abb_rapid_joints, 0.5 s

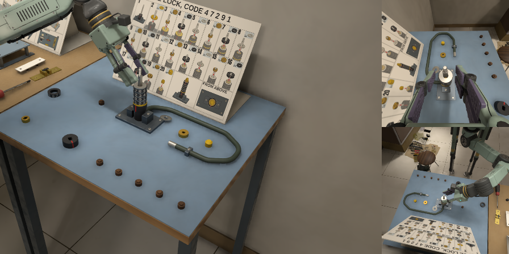R joints -47 97 69 80 54 84 51, 796 -83 150, 3 -67 -74, -100 -2 -3, 45. Torso joints 577. Base. Camera 80 -643 679, 70 37 -61, 52 -85 8
MoveAbsJ [-47.4,96.5,69.3,79.7,54.2,84.1,50.7], vmax, fine, tool0;
g_MoveTo 44.5;
Set_torso [576.9];
Set_base [0.0,0.0,0.0];

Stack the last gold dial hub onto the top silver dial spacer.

MoveAbsJ [-51.3,99.8,66.8,77.8,52.6,91.5,53.2], vmax, fine, tool0;
Set_base [0.1,0.2,0.0];
